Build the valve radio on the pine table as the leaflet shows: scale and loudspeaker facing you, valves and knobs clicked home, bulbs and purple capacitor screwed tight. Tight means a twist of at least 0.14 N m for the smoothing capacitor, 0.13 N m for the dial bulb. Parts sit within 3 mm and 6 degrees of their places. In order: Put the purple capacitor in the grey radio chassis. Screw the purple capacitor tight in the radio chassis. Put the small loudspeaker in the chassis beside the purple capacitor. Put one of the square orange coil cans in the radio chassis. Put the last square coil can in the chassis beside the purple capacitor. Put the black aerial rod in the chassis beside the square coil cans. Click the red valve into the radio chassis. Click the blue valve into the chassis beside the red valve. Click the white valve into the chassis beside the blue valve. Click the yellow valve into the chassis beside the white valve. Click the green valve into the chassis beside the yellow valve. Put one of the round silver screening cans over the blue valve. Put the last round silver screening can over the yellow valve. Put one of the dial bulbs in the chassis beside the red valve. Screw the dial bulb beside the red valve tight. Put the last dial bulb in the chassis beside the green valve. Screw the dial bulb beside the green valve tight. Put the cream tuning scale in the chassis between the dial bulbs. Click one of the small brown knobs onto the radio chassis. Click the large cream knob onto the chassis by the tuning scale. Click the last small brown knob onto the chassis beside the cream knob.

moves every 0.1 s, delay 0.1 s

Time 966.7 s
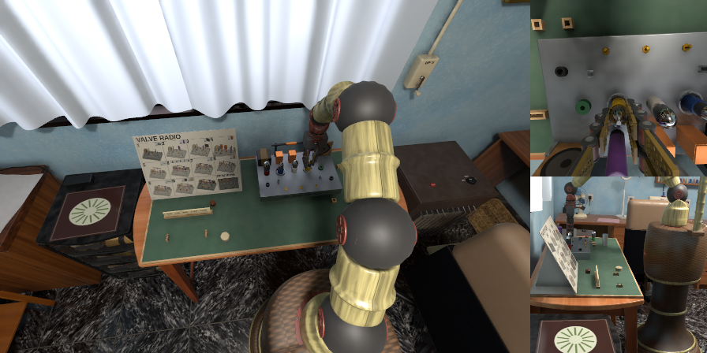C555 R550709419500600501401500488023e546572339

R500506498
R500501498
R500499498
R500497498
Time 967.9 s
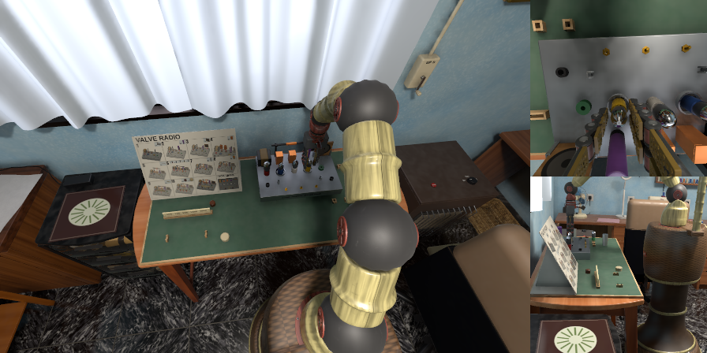C555 R550708417500600500401500488033e546571336

hold
hold
R499484499
R500470498
R504465497
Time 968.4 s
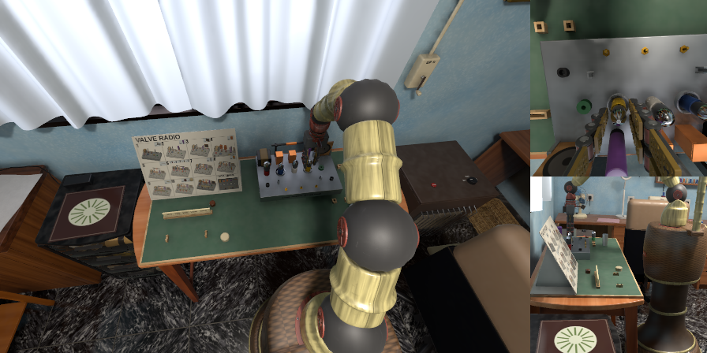C555 R550705417500600500401500488033e546570336

R509473493500500500518
R518481489
R526486484
R536492479
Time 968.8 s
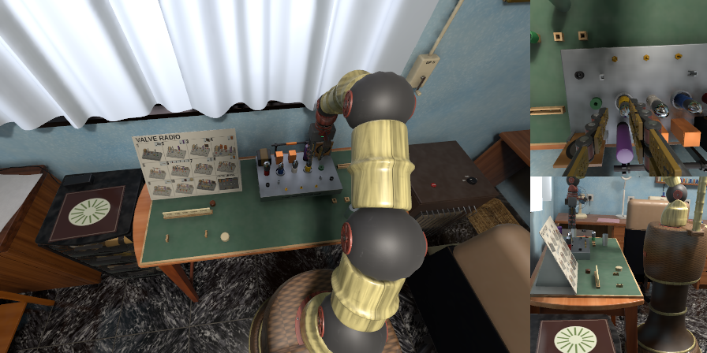C555 R555695414500600501401500488034e548563330

R541496475
R545499473
R546501473
R546503472
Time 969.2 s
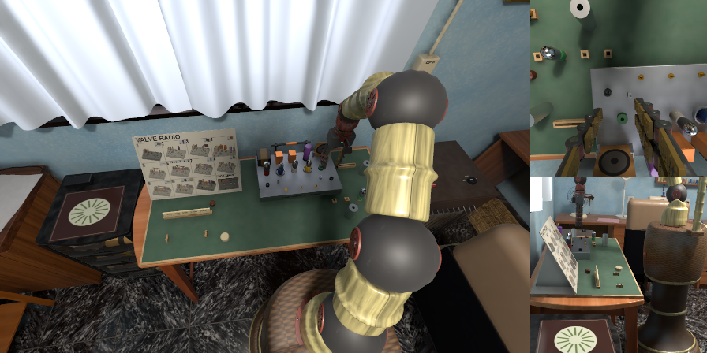C555 R572694405500600501401500488051e555559325

R545503473
R545504473
R544504473
R542507473
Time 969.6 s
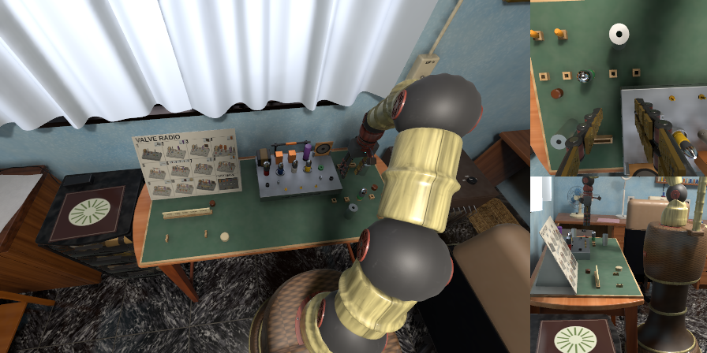C555 R591697394499600501401499488051e564558320

R538510476
R529514482
R521516487
R511515492
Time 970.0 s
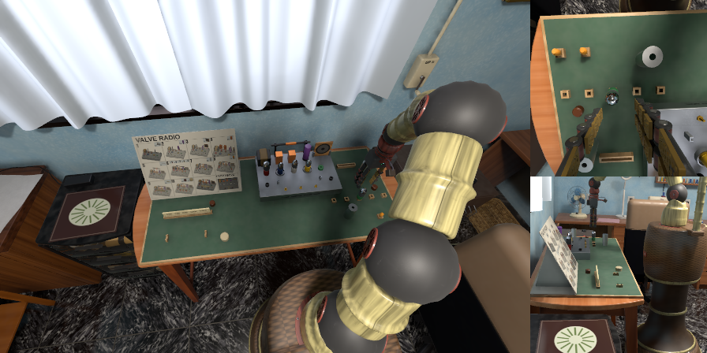C555 R605702386499600500401499488051e572559318

R504512496
R500506498
hold
hold
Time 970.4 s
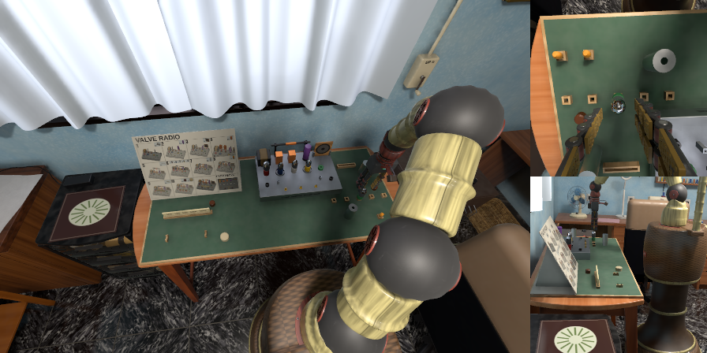C555 R607707384500600500401500488051e574562319

hold
R500505498
R500512498
R499520498
R499521499
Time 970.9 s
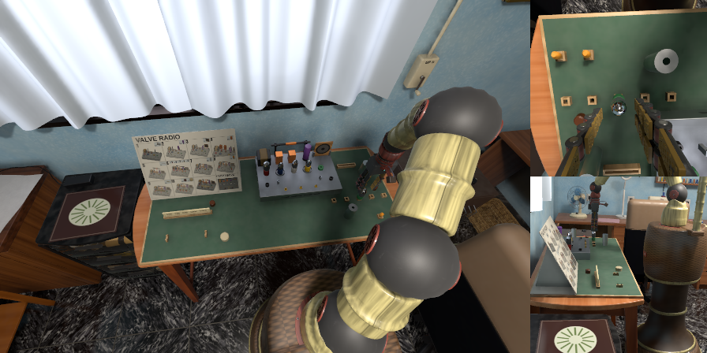C555 R607709384500600500401500488051e575564320

R499518498
R500511499
hold
R499500498
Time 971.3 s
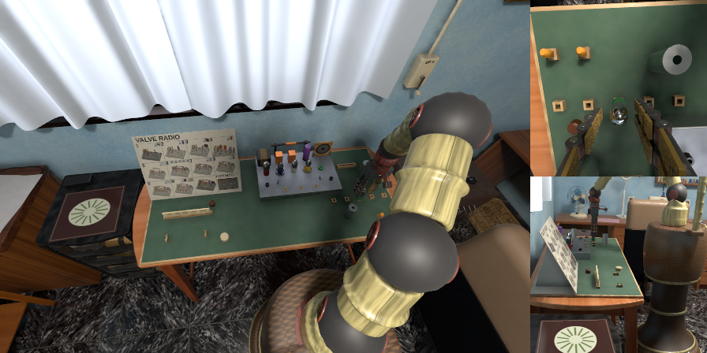C555 R607717384500600500401500488051e577568323

hold
R499498499500500500468
hold
hold
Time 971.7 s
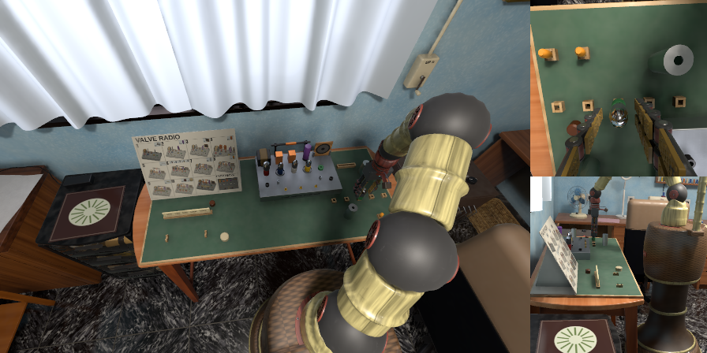C555 R607717384500600500401500488051e577568323

hold
hold
hold
hold
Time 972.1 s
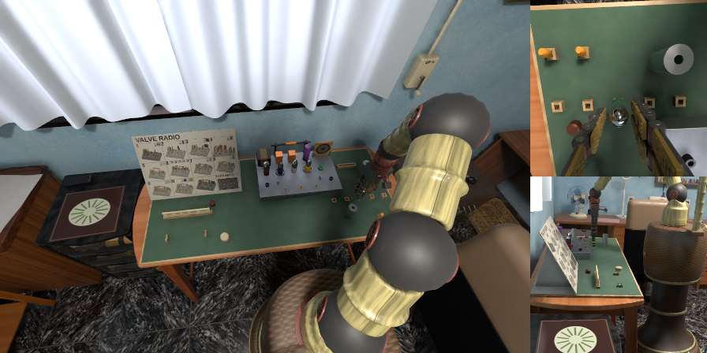C555 R607717384500600500401500488036e577568323

hold
hold
hold
hold
